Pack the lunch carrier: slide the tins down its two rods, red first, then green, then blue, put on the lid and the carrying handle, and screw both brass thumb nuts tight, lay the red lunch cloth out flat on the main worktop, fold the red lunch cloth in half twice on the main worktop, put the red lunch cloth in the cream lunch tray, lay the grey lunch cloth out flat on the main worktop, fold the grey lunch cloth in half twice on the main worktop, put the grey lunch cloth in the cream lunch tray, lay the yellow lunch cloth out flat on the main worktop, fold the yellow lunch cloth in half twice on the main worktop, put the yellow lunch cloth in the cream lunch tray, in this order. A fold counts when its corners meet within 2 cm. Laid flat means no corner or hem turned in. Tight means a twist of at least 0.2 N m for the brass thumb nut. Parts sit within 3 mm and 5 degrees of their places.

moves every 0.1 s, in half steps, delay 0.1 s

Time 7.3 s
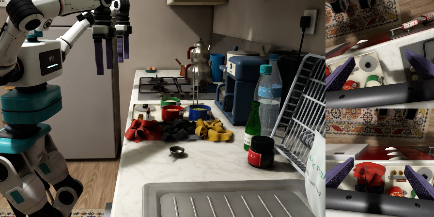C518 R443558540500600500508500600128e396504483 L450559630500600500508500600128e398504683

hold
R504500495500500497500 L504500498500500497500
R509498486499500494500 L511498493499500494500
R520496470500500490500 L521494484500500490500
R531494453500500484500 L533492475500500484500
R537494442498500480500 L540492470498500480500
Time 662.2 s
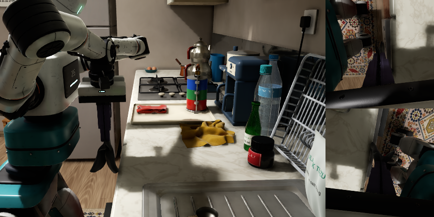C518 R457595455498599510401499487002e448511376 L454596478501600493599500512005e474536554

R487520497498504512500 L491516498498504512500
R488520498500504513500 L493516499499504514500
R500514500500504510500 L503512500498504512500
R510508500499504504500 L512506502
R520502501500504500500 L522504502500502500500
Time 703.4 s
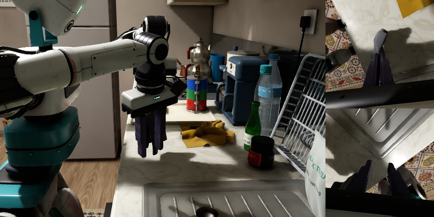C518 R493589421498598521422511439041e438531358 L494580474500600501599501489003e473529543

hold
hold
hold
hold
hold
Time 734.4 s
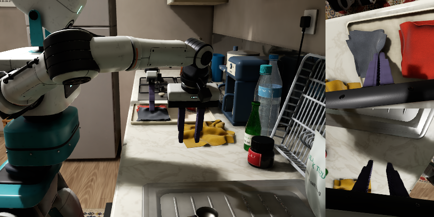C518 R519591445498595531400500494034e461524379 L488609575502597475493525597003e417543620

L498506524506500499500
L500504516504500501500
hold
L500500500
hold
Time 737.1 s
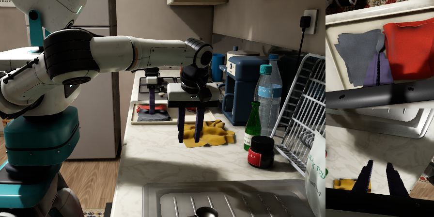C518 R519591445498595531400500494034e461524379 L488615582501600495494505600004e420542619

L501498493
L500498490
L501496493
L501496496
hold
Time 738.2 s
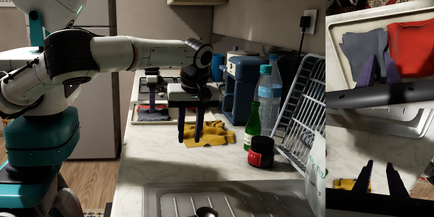C518 R519591445498595531400500494034e461524379 L488612580500600495494505600022e421541619

L500472497
L499478494502500501519
L496484492502500501500
L493488489503500500533
L487492484503500500500
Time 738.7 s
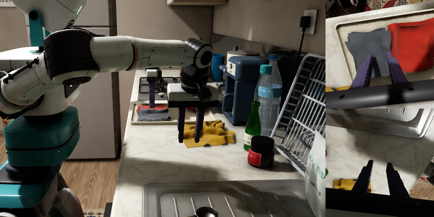C518 R519591445498595531400500494034e461524379 L487605579500600497494503600041e422539618

L482494481502500501516
L478494477502500501500
L475496474503500500507
L478498477
L484498482502500501500
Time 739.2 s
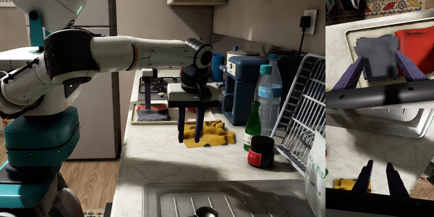C518 R519591445498595531400500494034e461524379 L482604573500600500494501600080e421538618

L492500491
L497500497
hold
hold
hold
L494502501
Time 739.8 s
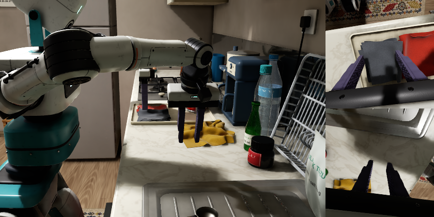C518 R519591445498595531400500494034e461524379 L480603571500600500494500600080e421538618

L489502501500500500497
L484502500
L480504499499500502500
L479508501
L480510502
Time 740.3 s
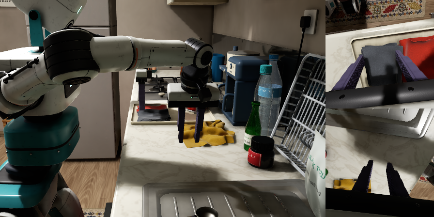C518 R519591445498595531400500494034e461524379 L476604571500600500494500600076e419539619

L482510500500500503497
L483510499500500503495
L486512501
L486514501
L489516501499500502500
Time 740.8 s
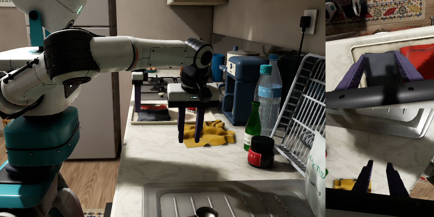C518 R519591445498595531400500494034e461524379 L471607571498600500494500600072e416542620

L492516501500500503500
L493514499500500503500
L494512501
hold
hold
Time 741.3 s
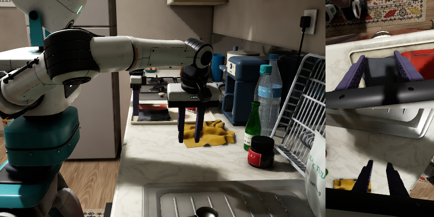C518 R519591445498595531400500494034e461524379 L469611572497600500494500600072e414544621

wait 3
L500504500
L500506500
L498510499
L498514499
L498516499
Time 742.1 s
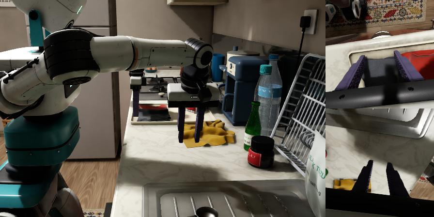C518 R519591445498595531400500494034e461524379 L469612572497600500494500600072e414544621

L500514500
L500512500
L500508500
L500504500
L500502500500500500497
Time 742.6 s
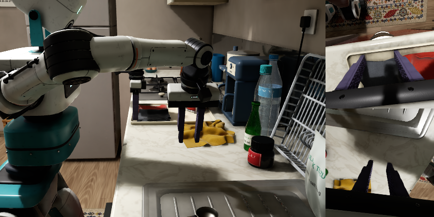C518 R519591445498595531400500494034e461524379 L469616571497600500494500600072e414545621

L500500500500500500496
L500500500500500500509
hold
hold
hold
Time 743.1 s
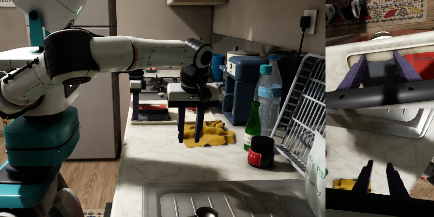C518 R519591445498595531400500494034e461524379 L469616571497600500494500600068e414545621

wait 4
L500502500
L500506500
L500506500
L500506500
hold
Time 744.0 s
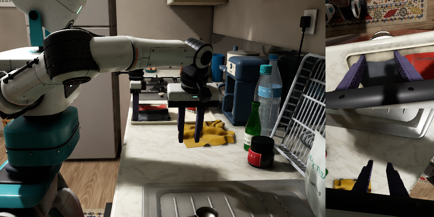C518 R519591445498595531400500494034e461524379 L469617571497600500494500600070e414545621

L500506500
R500500500
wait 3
L499508502500500503500
L497508500500500503504
L498506499
L498506496502500501509
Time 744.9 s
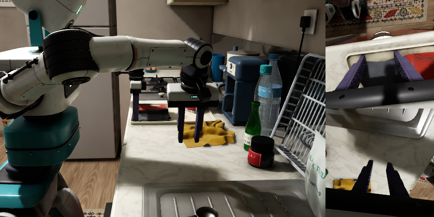C518 R519591445498595531400500494034e461524379 L469617571497600499494500600070e415545621

L499506494
L498506496500500503504
L498506496
L498506496502500501505
L499506494
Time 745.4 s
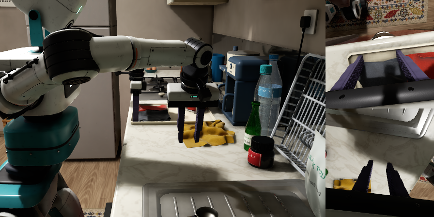C518 R519591445498595531400500494034e461524379 L469617570496600499494500600088e416545621

L498506496
hold
L498506499
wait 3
L497498500
L497490500
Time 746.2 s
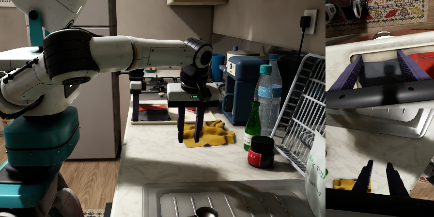C518 R519591445498595531400500494034e461524379 L469617569496600500494500600087e416544620

L500480500
L502474501
L502474501500502500500
L504476501500502500503
L510478500501500498500
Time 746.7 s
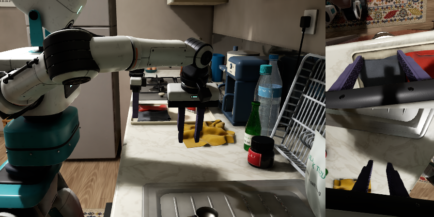C518 R519591445498595531400500494034e461524379 L469611569496600500494500600088e416543620

L514478501501500498505
L519480502500500497500
L524482502
L529484503
L532486505500500497500
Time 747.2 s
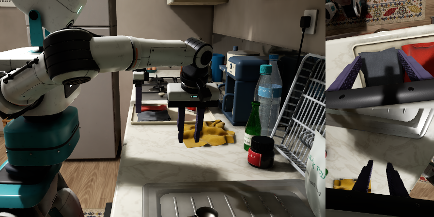C518 R519591445498595531400500494034e461524379 L474606570498600500494500600093e419541619

L527490504
L519492502501500498503
L510496500
hold
hold
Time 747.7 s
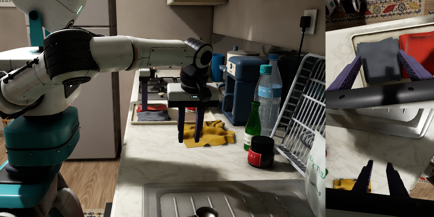C518 R519591445498595531400500494034e461524379 L480603571499600501494499600096e422539618

hold
hold
R494500511 L502500501498504499500
R488500521500500500497 L502498504498508499500
R482500535503500500500 L502498507500512497500
R478500544 L502498507500516497500
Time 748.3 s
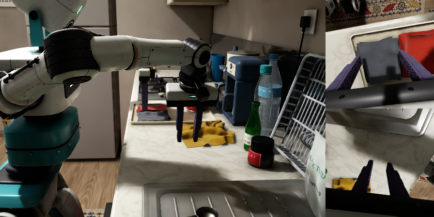C518 R518591447498595531400500494034e461523379 L480603571500600500497500600096e422539618

R474500548 L502496507500518497500
R475500549503500503497 L501496508500518497497
R477500548 L502498507500518497500
R475500547 L502498507500518497500
R475500547503500500500 L502498507500518497500
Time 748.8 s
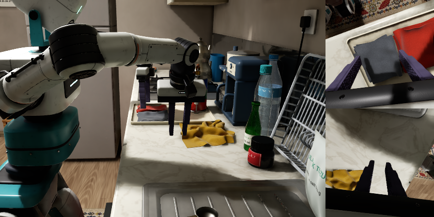C518 R511591460497594533400499494028e462522382 L480602573502600499514500599096e419541619

R477500548504500501496 L502498507500518497500
R477500548e508488522 L502498507500518497500e490498502
R477500548504498501500e507486523 L502500507500518497500
R477500548e508490522 L501500506500518497500
R478500546502500501497 L502498504500518497500
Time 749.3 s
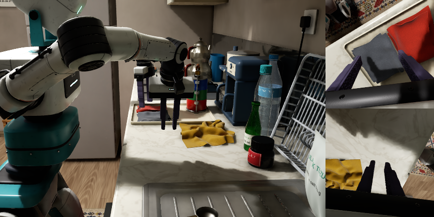C518 R504591473496593535400499493024e464518388 L481601575505600498531500595093e417541620

R477500548503500503500 L502498504498518496500
R477500548 L501500506498518496500
R478500546503500500500 L502500504500518497500
R479500548503500500497 L502500504498518499497
R479500548504500501500 L502500504498518499497
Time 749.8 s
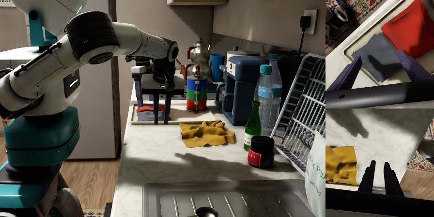C518 R498591486496593537400498493021e467516395 L481601576507600496547500588093e415543621

R478500549 L500500503500518497497
R478500549 L500498503500518497500
R479500548503498500496 L500498503500518497500
R479500548504498501500 L500500503500518497500
R478500546504500501500 L500502500501520496500
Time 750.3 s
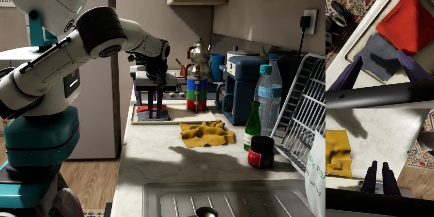C518 R492591500495592539400498493014e470514404 L482601577509599494562499579090e413544621

R479502548504500501500 L500500500501522496500
R478504549504500501496 L502500501504524495500
R478504549506500502500 L502502501504524495500
R478504549 L500502500504524495500
R480506550504500501500 L500500500504524495500
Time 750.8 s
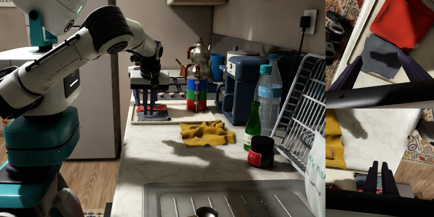C518 R486592513494590543400497492010e471514414 L482601577511599494577495564090e412545621

R480508550506500499500 L500502500503524497500
R478510549506500499500 L500502500503524497500
R478512549504500501497e497494542 L502502501504524495500
R481512549506500502500e491488546 L502502501504524495500
R481512549e488486547 L499504502504524495500
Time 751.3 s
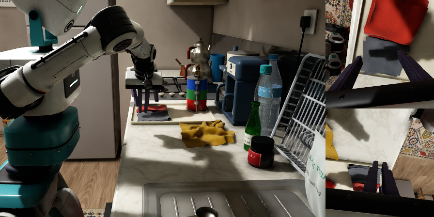C518 R480594527493588546400496492010e472513425 L482602577514599494589490544090e410546622

R482514547506500499500e488488547 L500504500504524495500
R482516547506500499490e488490547 L500504500504524495500
R483516546506500499500e488492547 L500504500504524495500
R486514543504500501500e489498542 L500504500503522497500
R491508526e501510521 L500502500501514498500
